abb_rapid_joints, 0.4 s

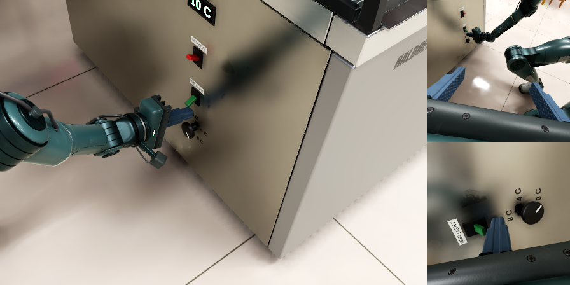R joints 1 36 -29 51 -81 -41 56, 431 -553 254, 77 -57 -26, -21 15 -96, 0. L joints 20 30 -15 116 97 -95 122, 345 86 591, -23 -83 -50, -95 30 -5, 110. Torso joints 17. Camera -275 -736 1036, 63 10 -77, 24 -97 7
T_ROB_R: MoveAbsJ [1.3,35.6,-29.4,50.8,-80.5,-40.6,55.8], vmax, fine, tool0;
T_ROB_R: g_MoveTo 0.0;
T_ROB_L: MoveAbsJ [20.3,29.8,-15.2,116.0,97.3,-95.2,122.2], vmax, fine, tool0;
T_ROB_L: g_MoveTo 110.0;
Set_torso [16.8];

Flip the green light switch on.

T_ROB_R: MoveAbsJ [-3.7,38.7,-25.6,61.3,-73.7,-40.8,47.2], vmax, fine, tool0;
T_ROB_R: g_MoveTo 0.3;
